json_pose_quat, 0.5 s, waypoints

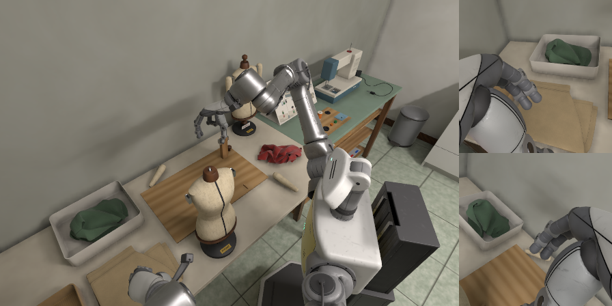R 502 -133 493, 7 21 -98, 98 -22 3, 69, tips 12 9 134, 26 93 136, 7 95 136, -11 43 71. L 523 300 357, 0 -42 -91, -100 -1 0, 61, tips 12 -13 134, 25 -89 135, 7 -89 136, -11 -44 71. Base. Camera 260 516 1063, 19 -70 -69, -97 -24 -3
{"right": {"position": [0.502, -0.133, 0.493], "rotation": [0.058, -0.775, -0.622, -0.094], "gripper": 0.069, "thumb": [0.012, 0.009, 0.134], "index": [0.026, 0.093, 0.136], "middle": [0.007, 0.095, 0.136], "ring": [-0.011, 0.043, 0.071]}, "left": {"position": [0.523, 0.300, 0.357], "rotation": [0.153, 0.694, -0.686, 0.153], "gripper": 0.061, "thumb": [0.012, -0.013, 0.134], "index": [0.025, -0.089, 0.135], "middle": [0.007, -0.089, 0.136], "ring": [-0.011, -0.044, 0.071]}, "base": [0.000, 0.000, 0.000]}

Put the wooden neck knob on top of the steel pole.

{"right": {"position": [0.549, -0.307, 0.442], "rotation": [0.028, -0.802, -0.585, -0.117], "gripper": 0.068, "thumb": [0.012, 0.009, 0.133], "index": [0.025, 0.092, 0.136], "middle": [0.007, 0.093, 0.135]}, "left": {"position": [0.522, 0.300, 0.357], "thumb": [0.013, -0.012, 0.133], "middle": [0.006, -0.090, 0.135], "ring": [-0.011, -0.044, 0.072]}}
